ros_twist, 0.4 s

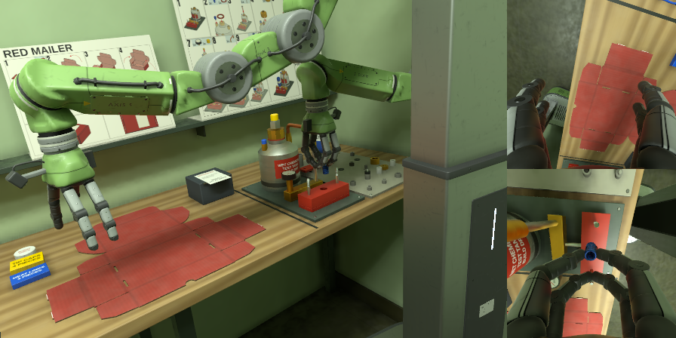R 230 149 120, 1 -1 -100, -96 -28 0, 12, tips 19 -15 146, 18 13 146, -18 6 143, -18 -5 143. L 73 764 179, 0 0 -100, 92 40 0, 126, tips 18 74 147, 18 -74 147, -18 -74 147, -18 74 147. Base. Camera -633 701 458, 88 -35 -31, -41 -91 -12

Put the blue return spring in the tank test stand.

right_twist: {linear: {x: -0.014, y: 0.029, z: -0.067}, angular: {x: -0.01, y: 0.00, z: -0.03}}
right_gripper: {position: 0.000}
right_thumb: {thumb_x: 0.000, thumb_y: 0.000, thumb_z: 0.000}
right_index: {index_x: 0.000, index_y: 0.000, index_z: 0.000}
right_middle: {middle_x: 0.000, middle_y: 0.000, middle_z: 0.000}
right_ring: {ring_x: 0.000, ring_y: 0.000, ring_z: 0.000}
left_twist: {linear: {x: 0.000, y: 0.000, z: 0.000}, angular: {x: 0.00, y: 0.00, z: 0.00}}
left_gripper: {position: 0.126}
left_thumb: {thumb_x: 0.000, thumb_y: 0.000, thumb_z: 0.000}
left_index: {index_x: 0.000, index_y: 0.000, index_z: 0.000}
left_middle: {middle_x: 0.000, middle_y: 0.000, middle_z: 0.000}
left_ring: {ring_x: 0.000, ring_y: 0.000, ring_z: 0.000}
cmd_vel: {linear: {x: 0.000, y: 0.000}, angular: {z: 0.000}}
